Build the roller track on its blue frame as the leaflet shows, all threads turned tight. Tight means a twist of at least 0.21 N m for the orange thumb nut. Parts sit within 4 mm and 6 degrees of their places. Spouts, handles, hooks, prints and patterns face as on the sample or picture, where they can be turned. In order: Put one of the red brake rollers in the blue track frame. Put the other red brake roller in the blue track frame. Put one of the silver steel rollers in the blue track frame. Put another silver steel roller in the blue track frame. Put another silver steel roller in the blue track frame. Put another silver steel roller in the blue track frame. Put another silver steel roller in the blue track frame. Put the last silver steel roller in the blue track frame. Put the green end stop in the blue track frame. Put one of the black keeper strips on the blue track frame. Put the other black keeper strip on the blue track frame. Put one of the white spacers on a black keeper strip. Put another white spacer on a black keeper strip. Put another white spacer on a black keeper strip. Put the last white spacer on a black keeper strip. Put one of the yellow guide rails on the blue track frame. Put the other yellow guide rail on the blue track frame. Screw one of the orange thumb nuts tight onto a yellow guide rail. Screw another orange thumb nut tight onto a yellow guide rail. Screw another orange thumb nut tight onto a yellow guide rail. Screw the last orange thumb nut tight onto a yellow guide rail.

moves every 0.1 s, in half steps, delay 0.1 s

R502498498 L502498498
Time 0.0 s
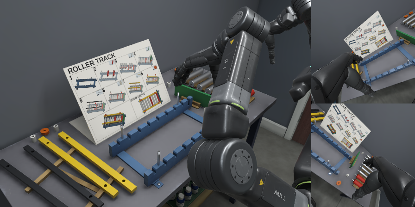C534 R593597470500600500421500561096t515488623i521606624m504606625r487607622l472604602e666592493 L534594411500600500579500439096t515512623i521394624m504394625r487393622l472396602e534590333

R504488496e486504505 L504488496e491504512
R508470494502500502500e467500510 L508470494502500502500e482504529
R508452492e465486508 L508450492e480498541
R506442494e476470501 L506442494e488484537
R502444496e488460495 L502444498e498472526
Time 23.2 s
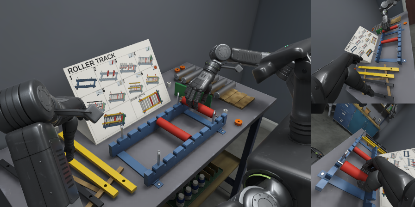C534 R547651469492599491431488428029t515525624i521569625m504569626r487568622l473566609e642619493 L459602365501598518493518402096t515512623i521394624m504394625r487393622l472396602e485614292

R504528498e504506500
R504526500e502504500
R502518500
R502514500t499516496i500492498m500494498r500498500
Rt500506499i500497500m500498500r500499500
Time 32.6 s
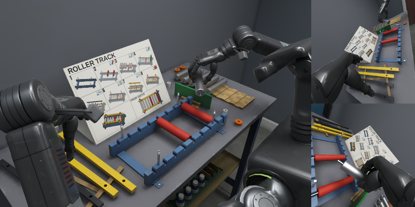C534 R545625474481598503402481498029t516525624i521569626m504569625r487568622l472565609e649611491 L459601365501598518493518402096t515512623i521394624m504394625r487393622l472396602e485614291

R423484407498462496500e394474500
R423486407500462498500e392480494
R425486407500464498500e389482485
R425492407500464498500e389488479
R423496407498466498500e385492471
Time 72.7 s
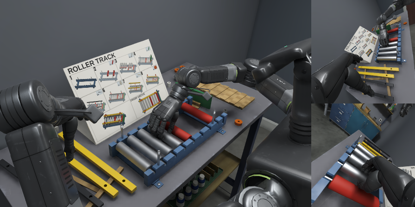C534 R513658433491599491432487428032t514523624i521571626m504569625r487571622l473568609e602622488 L459602365501598518493518402096t515512623i521394624m504394625r487393622l472396602e485614292

R502500500t499494500m500506501
Rt499494500m500506501
R502496500t499494500
R504490500t499494500m500505501
R504472502502502500500t500493500i500502499m500506500r500502500l500506500
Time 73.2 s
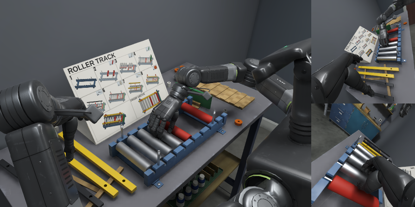C534 R513657433491599491432487428037t514521624i521572626m504573625r487572622l473569609e602622488 L459602365501598518493518402096t515512623i521394624m504394625r487393622l472396602e485614292

R506444504500508502500t501495500l500507500
R509416521500516502500i500501500m500499500
R517404543500524502500t501503500m500496500e536446506
R526412570500530502500t501505500e555450511
R533432590500534504500m500497500e565466514
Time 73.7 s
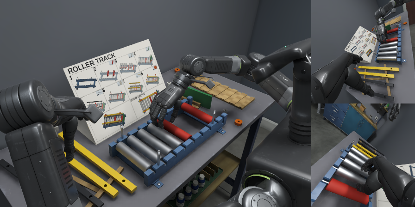C534 R514644436490599492425487435045t514516624i521574626m504576625r487574622l473575609e605615489 L459601365501598518493518402096t515512623i521394624m504394625r487393622l472396602e485614292

R536458604500536504500e573486516
R537474612500536504500e575494514
R539486617500538504500
R539494617500540504500
R539504615500542504500
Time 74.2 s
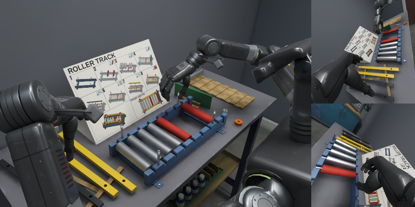C534 R523633464484599496409484463039t515520624i521574626m504573625r487574622l473575609e627611493 L459601365501598518493518402096t515512623i521394624m504394625r487393622l472396602e485614292

R539510615500542504500
R539514615502542504500e562504500
R537516614502542504500e556502497
R538516610502542504500e550506497
R538520610500542504500
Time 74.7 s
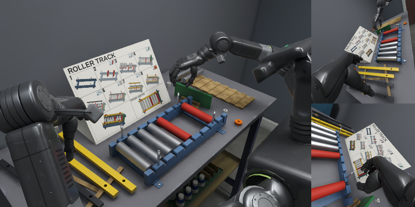C534 R531636489481598502402481493039t515520624i521574626m504573625r487574622l473575609e639613493 L459601365501598518493518402096t515512623i521394624m504394625r487393622l472396602e485614291

R537522612500542504500
R537520612500542504500
R538522610500542504500
R538522610502542504500
R537524614502542504500e510506499
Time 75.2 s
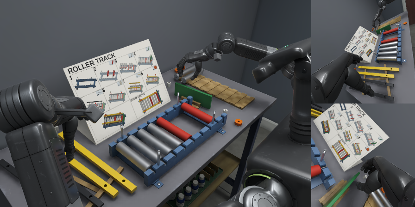C534 R540641516479597508406478527039t515520624i521574626m504573625r487574622l473575609e648616492 L459601365501598518493518402096t515512623i521394624m504394625r487393622l472396602e485614292

R537526614502540504500e504506500
R537526612500536502500e498502500
R536530610500534502500
R534528606502532504500
R532534600502530504500
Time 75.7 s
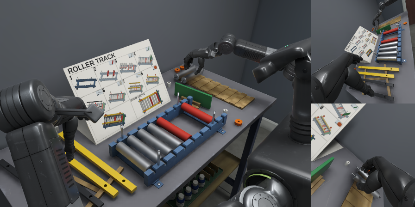C534 R548648544480597514420476555039t515520624i521574626m504573625r487574622l473575609e648618492 L459601365501598518493518402096t515512623i521394624m504394625r487393622l472396602e485614291

R527530580502522502500
R517526551
R509516525502504500500
R506506508
hold
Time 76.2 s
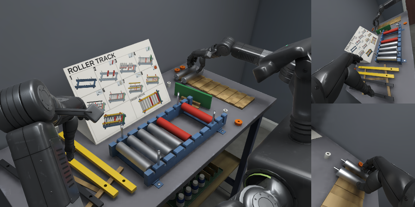C534 R554655561481597518430474567039t515520624i521574626m504573625r487574622l473575609e645621493 L459601365501598517493518402096t515512623i521394624m504394625r487393622l472396602e485614291

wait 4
R500498498
hold
hold
R500504498
R500510496
